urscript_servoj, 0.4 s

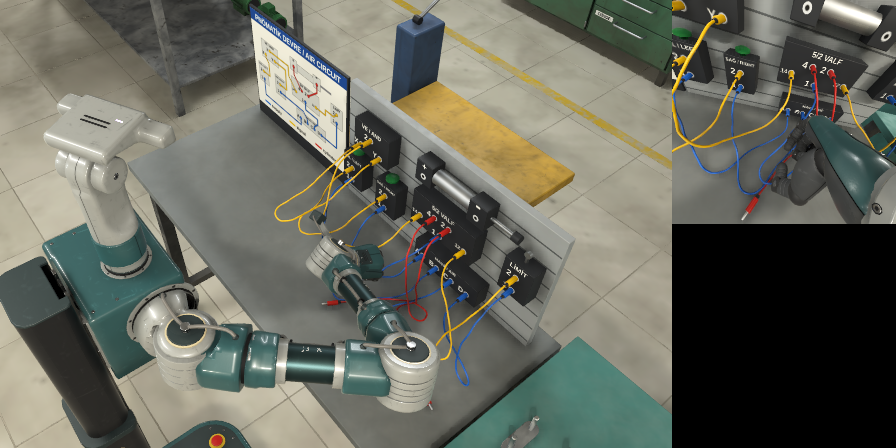R joints 85 44 -104 122 35 -66 115, 517 -35 134, 9 34 -94, 97 -24 0, 10, tips 17 29 106, 17 65 108, 6 43 74, -10 41 66, -22 39 59. Torso joints 693. Base. Camera -71 -716 1277, 41 53 -74, 79 -61 0
servoj([1.4915, 0.7748, -1.8212, 2.1282, 0.6081, -1.1542, 2.0013])
rq_move(228)
set_thumb([0.017, 0.029, 0.106])
set_index([0.017, 0.065, 0.108])
set_middle([0.006, 0.043, 0.074])
set_ring([-0.010, 0.041, 0.066])
set_little([-0.022, 0.039, 0.059])
set_torso([0.693])
set_base([0.000, 0.000, 0.0000])

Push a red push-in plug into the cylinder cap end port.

servoj([1.5763, 0.8465, -1.9844, 2.0222, 0.8600, -0.5999, 1.3676])
rq_move(227)
set_index([0.017, 0.066, 0.108])
set_little([-0.021, 0.039, 0.059])
set_base([0.000, 0.000, 0.0003])
